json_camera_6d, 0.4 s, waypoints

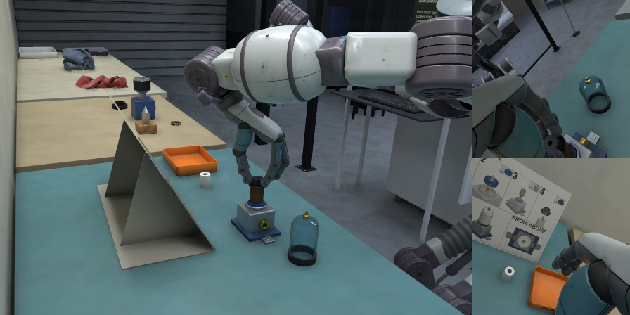R 28 -166 1226, -4 94 34, -99 2 -15, 119, tips 21 -14 152, 30 130 154, 6 130 155. L 48 41 947, -5 94 33, -100 -6 3, 21, tips 21 -36 153, 34 -74 155, 9 -81 155. Camera 1293, 4 -94 -34
{"right": {"position": [0.028, -0.166, 1.226], "rotation": [0.150, 0.342, -0.928, -0.988, 0.017, -0.153], "gripper": 0.119, "thumb": [0.021, -0.014, 0.152], "index": [0.030, 0.130, 0.154], "middle": [0.006, 0.130, 0.155]}, "left": {"position": [0.048, 0.041, 0.947], "rotation": [-0.047, 0.330, -0.943, -0.998, -0.059, 0.029], "gripper": 0.021, "thumb": [0.021, -0.036, 0.153], "index": [0.034, -0.074, 0.155], "middle": [0.009, -0.081, 0.155]}}

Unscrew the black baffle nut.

{"right": {"position": [0.028, -0.166, 1.226], "rotation": [0.150, 0.342, -0.928, -0.988, 0.018, -0.153], "gripper": 0.119, "thumb": [0.021, -0.014, 0.152], "index": [0.030, 0.130, 0.154], "middle": [0.006, 0.130, 0.155]}, "left": {"position": [0.050, 0.041, 0.947], "rotation": [0.750, 0.252, -0.612, -0.660, 0.231, -0.715], "gripper": 0.004, "thumb": [0.023, -0.055, 0.147], "index": [0.032, -0.064, 0.151], "middle": [0.009, -0.072, 0.152]}}
